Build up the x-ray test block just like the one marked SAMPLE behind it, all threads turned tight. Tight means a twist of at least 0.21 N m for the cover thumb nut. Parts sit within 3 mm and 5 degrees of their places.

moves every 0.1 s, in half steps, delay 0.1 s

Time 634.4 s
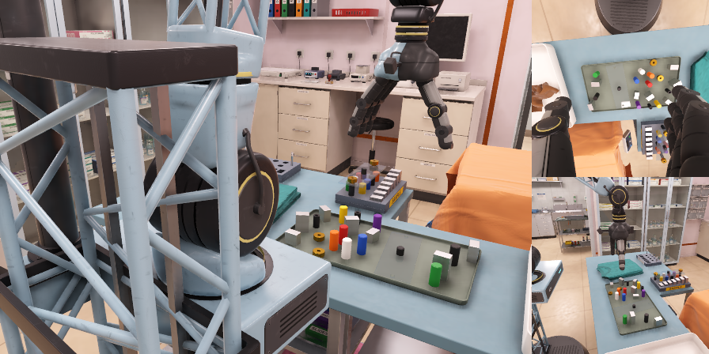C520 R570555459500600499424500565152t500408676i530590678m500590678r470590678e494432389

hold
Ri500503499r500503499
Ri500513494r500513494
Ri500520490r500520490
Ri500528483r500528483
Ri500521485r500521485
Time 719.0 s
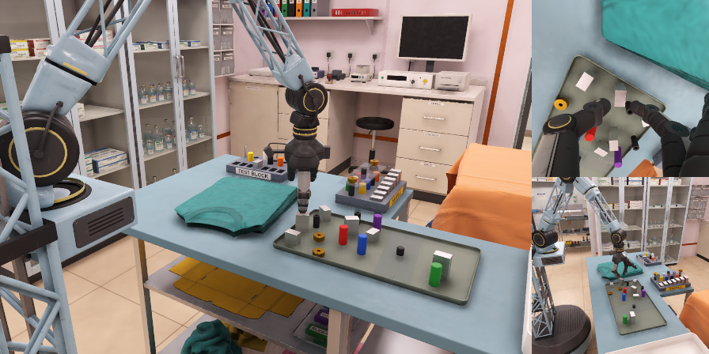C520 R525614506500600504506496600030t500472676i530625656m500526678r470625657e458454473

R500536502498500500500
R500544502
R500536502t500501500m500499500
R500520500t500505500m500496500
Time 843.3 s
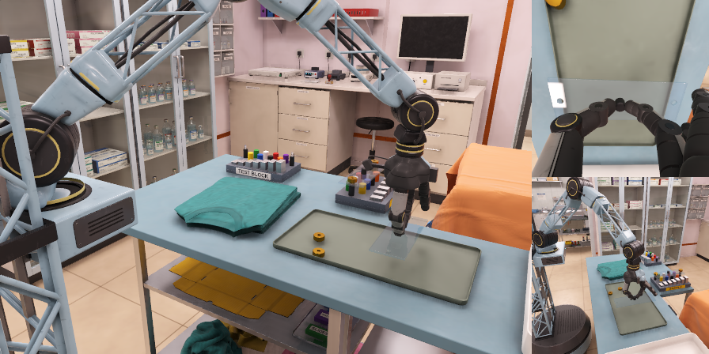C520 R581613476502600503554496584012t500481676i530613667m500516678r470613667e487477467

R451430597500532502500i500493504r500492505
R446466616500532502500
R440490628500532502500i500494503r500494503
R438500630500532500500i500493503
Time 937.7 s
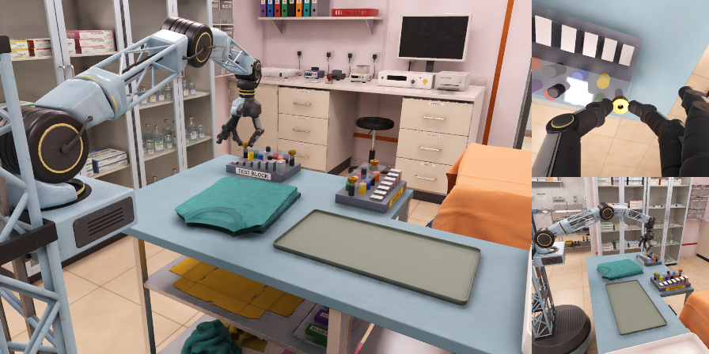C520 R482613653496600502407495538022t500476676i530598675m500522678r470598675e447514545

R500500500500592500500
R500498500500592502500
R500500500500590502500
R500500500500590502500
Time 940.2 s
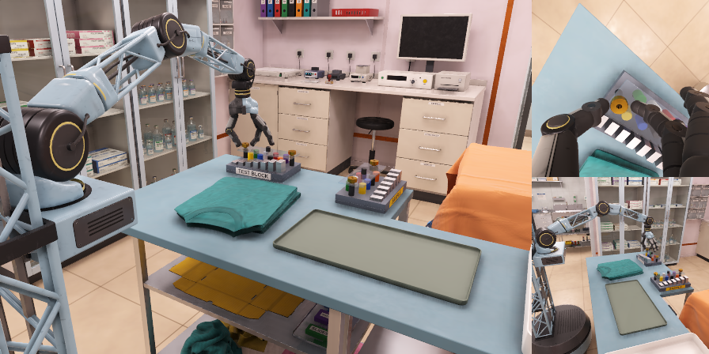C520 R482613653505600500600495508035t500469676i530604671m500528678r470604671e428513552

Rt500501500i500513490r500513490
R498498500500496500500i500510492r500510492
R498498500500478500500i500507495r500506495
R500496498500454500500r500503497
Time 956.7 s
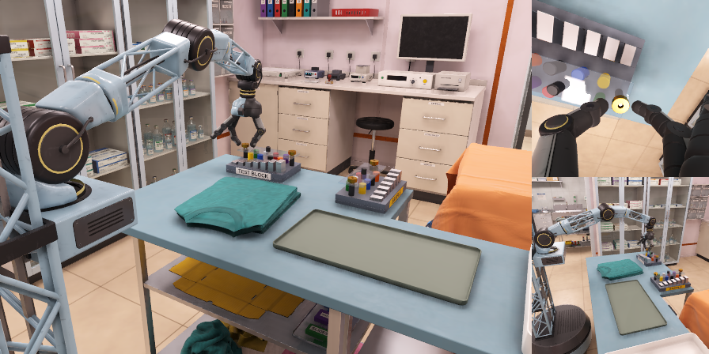C520 R482614653495600501404495527037t500469675i530625657m500529678r470624657e448517545

hold
hold
Rm500499500
Rt500504500m500496500
hold
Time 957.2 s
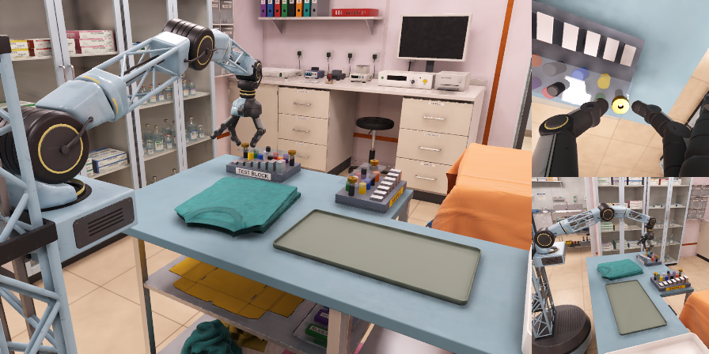C520 R482614653495600501404495527036t500469675i530625657m500528678r470624657e448516545

Rt500504500m500496500
Rt500504500m500496500
Rt500504500m500496500
Rt500504500m500501500
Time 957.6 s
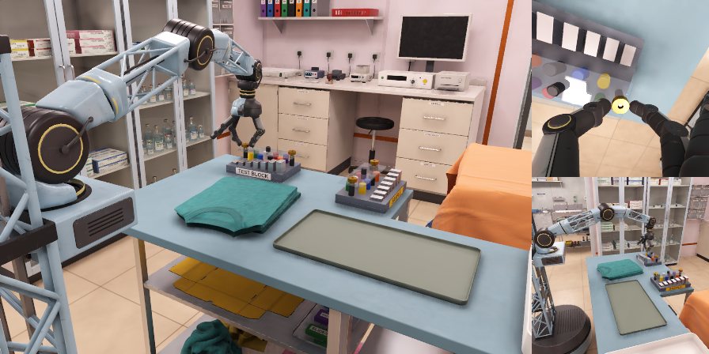C520 R482614653495600501404495527027t500473675i530625657m500524678r470624657e448516545

Rt500504500m500501500
Rt500505498i500499501m500489496r500498502
Rt500514495i500495504m500475491r500495505
Rt500521491i500492507m500464484r500493506
R500500500500518500500t500521491i500493506r500492506
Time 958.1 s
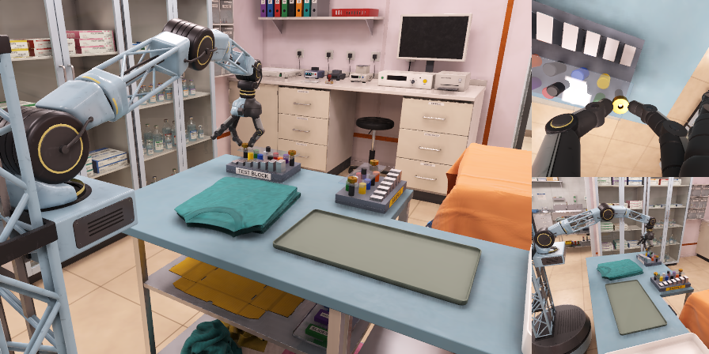C520 R482614653495600501404495527022t500476675i530622660m500522677r470622659e448516545

R500500500500542500500t500522490i500492506r500492506
R500500500500568500500t500522491i500491506r500492506
R500500500500584500500i500493505r500492505
R500500498500592500500i500492505r500492505
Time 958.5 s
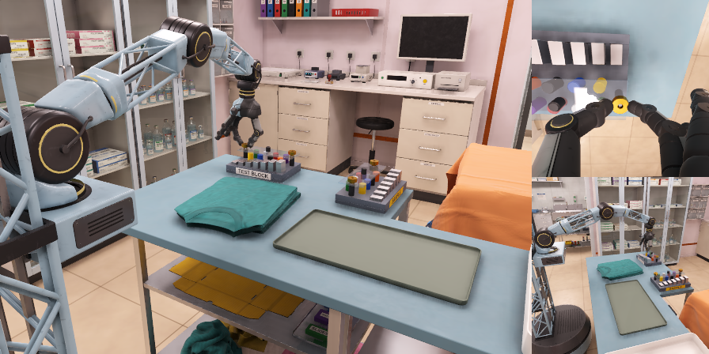C520 R482614653496600503418495557021t500477675i530611668m500521677r470612667e447515545

R500500498500592500500i500492505r500492505
R500500500500592502500r500492505
R500500500500586502500i500494503r500492504
R500500500500576500500
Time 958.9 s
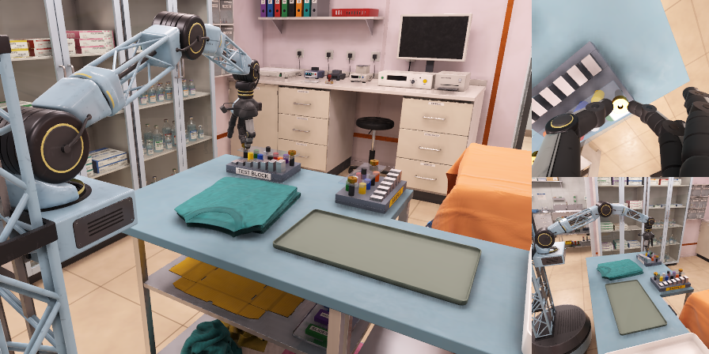C520 R482614653498600505469495595021t500477675i530603673m500521677r470602673e443511546

R500500500500562500500i500496502r500496502
R500500500500548500500i500496502r500496502
R500500500500540500500
R500500500500538500500
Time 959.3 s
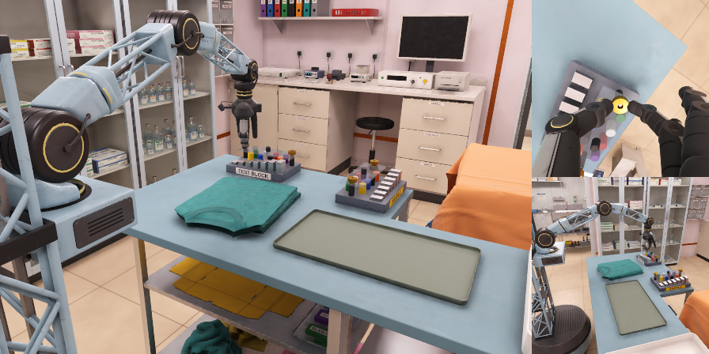C520 R482614653500600505510495599021t500477675i530598675m500521677r470596676e439509547

R500500500500538500500
R500502500500538500500i500498500
R500502500500538500500
R500502500500538500500
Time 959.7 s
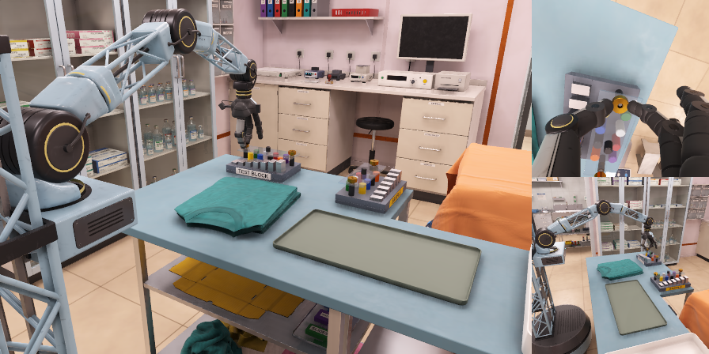C520 R482614653502600505535495594021t500477675i530595676m500521677r470595677e437508547

R500502500500538500500
R500502500498538502500
R500502500498540502500
R498504502500540502500
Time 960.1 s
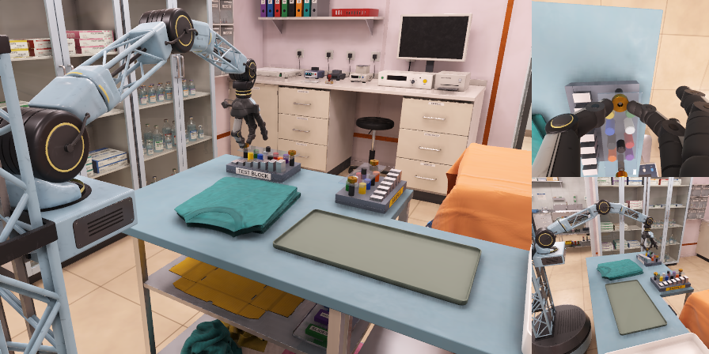C520 R482613652503600504558495581018t500477675i530595676m500518676r470595677e435509548

R494512503500538500500t500517494m500476489r500500499
R494514503498536500500t500510496i500501500r500502499e480512511
R494514503498538500500
R494516503500538500500t500511495i500501500m500475487
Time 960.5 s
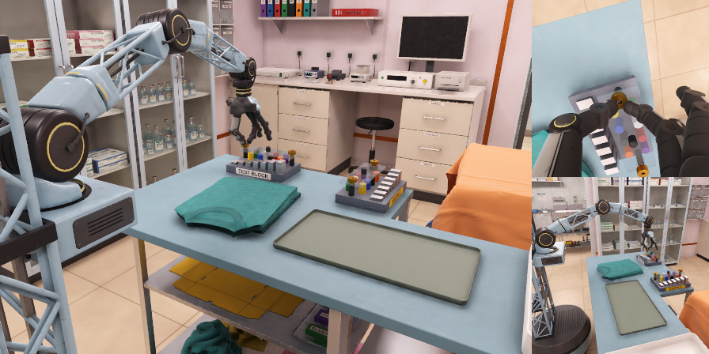C520 R482612652504600503577495564007t500484672i530596675m500515676r470595676e432509549

R494516503500532502500
R493516505500518502500t500513494i500499500m500473486r500499500
hold
R493516507502502500500
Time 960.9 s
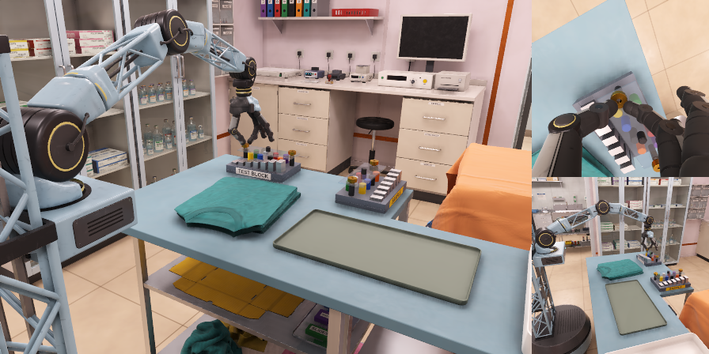C520 R483612652504600502587495550007t500484672i530596676m500515676r470596676e431510550

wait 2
Rt500513495i500500501r500499501
Rt500508497i500506497m500481491r500506497
Rt500496501i500516491m500498498r500516491
Rt500486503i500517490m500512502r500522487
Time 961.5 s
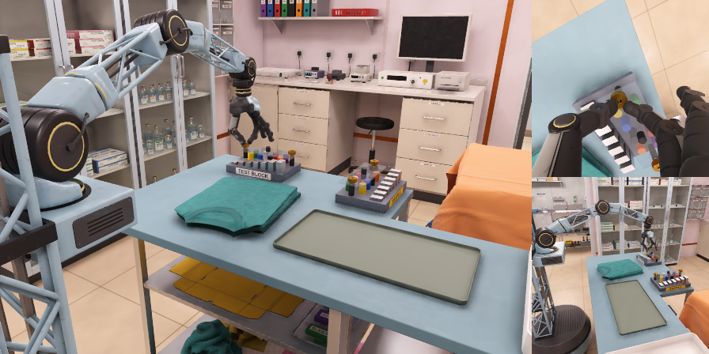C520 R483612652505600502586495550007t500484672i530597675m500515676r470596675e430510550

Rt500484504i500521486m500515503r500521486
Rt500482505i500516488m500515503r500514489
R498510500t500485504m500507501r500508493
R502500498t500495501m500502500
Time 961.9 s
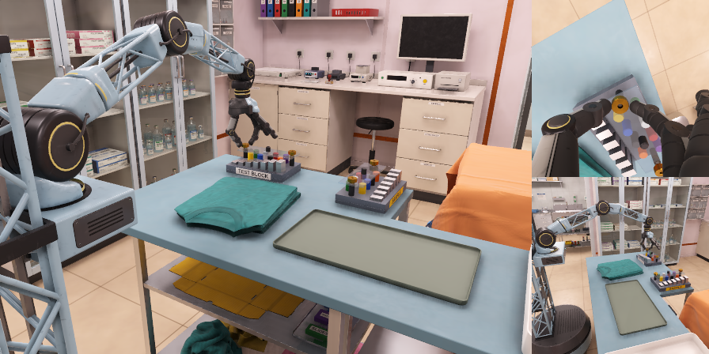C520 R481614653504600502587495549033t500471675i530620661m500527678r470620661e430511551

R504496497t500499500
R502480500t500503499
R500454498t500500499m500502500
R497418496t500496500m500506500
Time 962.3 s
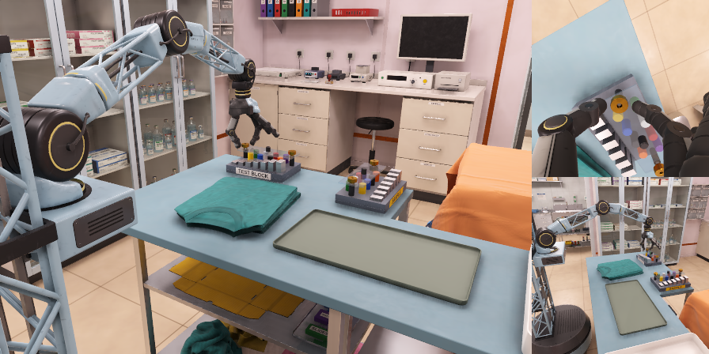C520 R482613653504600502587495549040t500466676i530624657m500529678r470624657e430510551

R492396491t500492500m500509500
R485390472t500491500m500509500
R477398449t500494500
R469416426e443392451
